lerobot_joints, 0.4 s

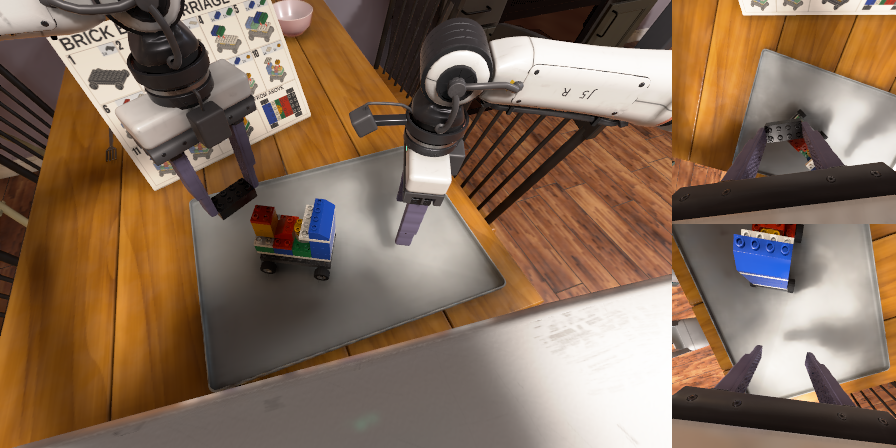R joints 78 50 -82 119 -98 92 -1, 391 -198 866, 0 0 -100, 93 -37 0, 76. L joints 104 22 -101 95 -77 83 103, 453 65 936, 0 0 -100, 52 -85 0, 62. Torso joints 332. Base. Head -14 57. Camera 138 -17 1288, 53 -13 -84, -24 -97 0
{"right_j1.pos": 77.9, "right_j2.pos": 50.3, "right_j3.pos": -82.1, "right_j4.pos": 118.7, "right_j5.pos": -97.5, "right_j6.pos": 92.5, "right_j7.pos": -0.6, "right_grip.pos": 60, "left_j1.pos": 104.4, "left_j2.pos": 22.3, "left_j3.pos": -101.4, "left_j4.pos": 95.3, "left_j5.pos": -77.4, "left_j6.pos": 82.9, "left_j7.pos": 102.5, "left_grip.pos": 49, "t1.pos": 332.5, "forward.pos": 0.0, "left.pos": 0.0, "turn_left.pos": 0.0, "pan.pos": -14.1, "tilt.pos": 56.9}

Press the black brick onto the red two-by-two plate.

{"right_j1.pos": 77.9, "right_j2.pos": 50.4, "right_j3.pos": -82.1, "right_j4.pos": 118.7, "right_j5.pos": -97.5, "right_j6.pos": 92.5, "right_j7.pos": -0.6, "right_grip.pos": 60, "left_j1.pos": 105.3, "left_j2.pos": 18.6, "left_j3.pos": -101.9, "left_j4.pos": 95.2, "left_j5.pos": -76.4, "left_j6.pos": 82.0, "left_j7.pos": 122.9, "left_grip.pos": 41, "t1.pos": 332.5, "forward.pos": -0.1, "left.pos": 0.0, "turn_left.pos": 0.0, "pan.pos": -14.1, "tilt.pos": 56.9}
